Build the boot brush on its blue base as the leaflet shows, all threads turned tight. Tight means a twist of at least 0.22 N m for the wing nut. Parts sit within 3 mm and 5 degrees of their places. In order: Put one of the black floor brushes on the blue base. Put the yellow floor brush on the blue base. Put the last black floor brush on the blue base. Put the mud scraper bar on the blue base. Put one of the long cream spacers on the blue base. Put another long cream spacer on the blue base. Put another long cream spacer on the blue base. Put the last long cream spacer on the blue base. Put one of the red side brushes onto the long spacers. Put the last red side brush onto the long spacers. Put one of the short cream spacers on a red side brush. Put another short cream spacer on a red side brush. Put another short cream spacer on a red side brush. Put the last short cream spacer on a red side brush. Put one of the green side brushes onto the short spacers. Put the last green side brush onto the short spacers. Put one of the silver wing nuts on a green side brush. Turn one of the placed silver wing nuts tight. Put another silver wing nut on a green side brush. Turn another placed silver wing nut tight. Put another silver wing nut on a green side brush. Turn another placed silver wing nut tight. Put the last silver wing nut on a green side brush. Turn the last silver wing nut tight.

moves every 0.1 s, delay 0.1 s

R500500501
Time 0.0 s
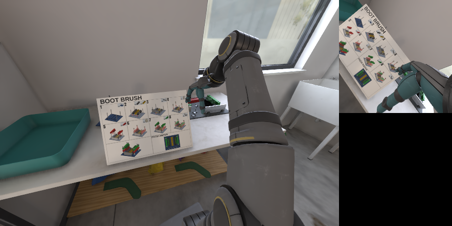C531 R525550348500600500458500591080t513490603i518589604m503590605e530552265 E475532

R500499501
R500496501e500496500
R500491501e500491500
R500486501e500486500
R500482501e500481499
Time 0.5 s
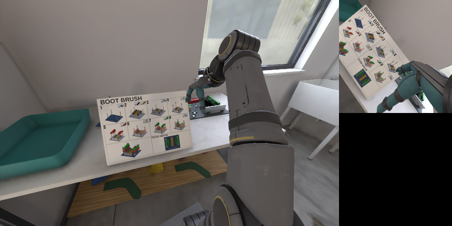C531 R525550348500600500458500591080t513490603i518589604m503590605e530552265 E475532

R500478501e500477500
R500474501e500475501
R500470501e499475504
R500471501e499475504
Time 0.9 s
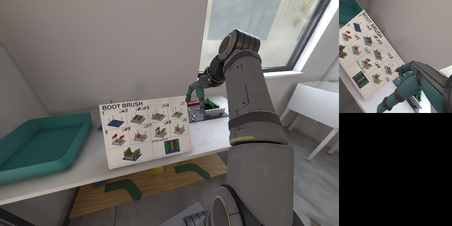C531 R525550348500600500458500591080t513490603i518589604m503590605e530552266 E475532

R500474501e500476502
R500476501e500476500
R500476501e500476500
R500476501e500476500
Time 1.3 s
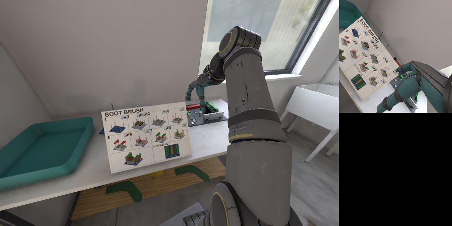C531 R525549348500600500458500591080t513490603i518589604m503590605e529552267 E475532

R500477501e500476499
R500476501e500476500
R500476501e500476499
R500475501e500476500
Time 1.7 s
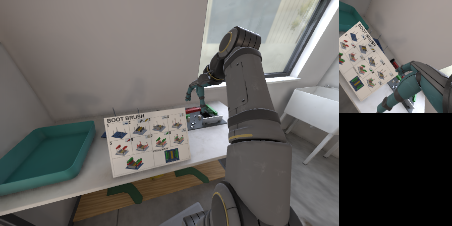C531 R525549348500600500458500591080t513490603i518589604m503590605e529552267 E475532

R500476501e500476499
R500475501e500476500
R500476501e500476500
R500477501e500476499
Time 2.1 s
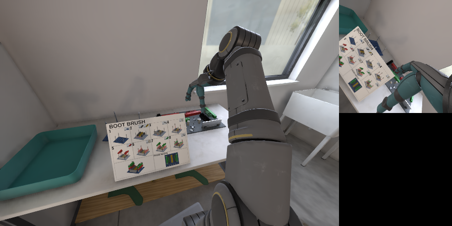C531 R525548348500600500458500591080t513490603i518589604m503590605e529552267 E475532

R500476501e500476500
R500476501e500476499
R500476501e500476500
R500476501e500476500
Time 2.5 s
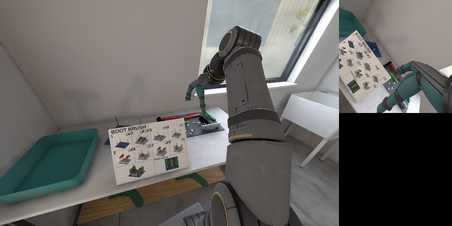C531 R525548348500600500458500591080t513490603i518589604m503590605e529552267 E475532

R500475501e500476500
R500476501e500476500
R500477501e500476499
R500477501e500476500
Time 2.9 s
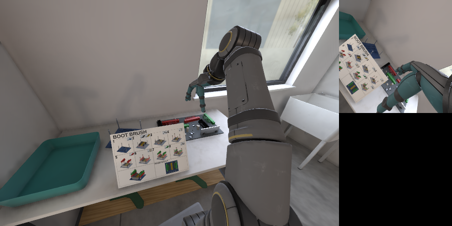C531 R525548348500600500458500591080t513490603i518589604m503590605e529552267 E475532

R500476501e500476500
R500476501e500476500
R500476501e500476500
R500477501e500476500
